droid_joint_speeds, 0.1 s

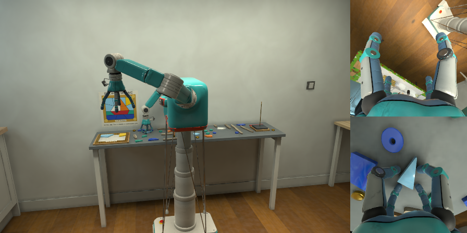R joints 12 89 -60 93 85 -42 -68, 251 -590 13, -1 0 -100, 22 98 0, 49, tips 0 -31 123, 31 0 123, 0 31 123, -31 0 123. L joints 91 92 -62 100 -68 110 -57, 389 429 485, 0 0 -100, 0 -100 0, 126, tips 0 73 123, 73 0 123, 0 -73 123, -73 0 123. Torso joints 553. Base. Camera 269 1600 738, -12 -96 -26, -99 13 -2

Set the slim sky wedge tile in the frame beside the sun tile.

[0.00, 0.00, 0.00, 0.00, 0.00, 0.00, 0.00, 0.68, 0.000, 0.025, 0.000, -0.025, 0.000, 0.000, 0.000, -0.029, -0.001, 0.025, 0.000, -0.001, 0.00, 0.00, 0.00, 0.00, 0.00, 0.00, 0.00, 0.00, 0.000, 0.000, 0.000, 0.000, 0.000, 0.000, 0.000, 0.000, 0.000, 0.000, 0.000, 0.000, 0.000, 0.000, 0.000, 0.00]
